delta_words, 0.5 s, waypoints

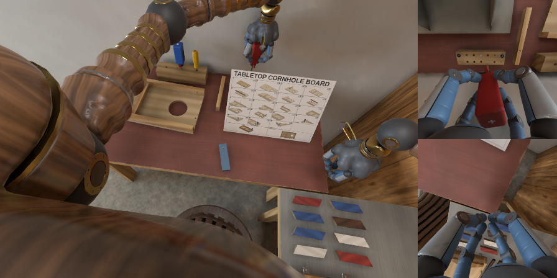R 464 719 228, 0 100 0, 84 0 -54, 11, tips 0 -15 179, 16 0 179, 0 15 179, -16 0 179. L 218 665 762, -1 100 4, -81 1 -58, 47, tips 0 32 178, 27 -5 176, -8 -35 178, -40 5 179. Base. Camera 877, 0 90 44, 100 0 0

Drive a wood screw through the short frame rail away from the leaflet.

R right 0 tipaway 0 close 1t500500499i500500499m500500499r500500500 L left 2 up 1 away 1 tipaway 0 close 16t500477488i474509484m494534481r546490470 B500500500
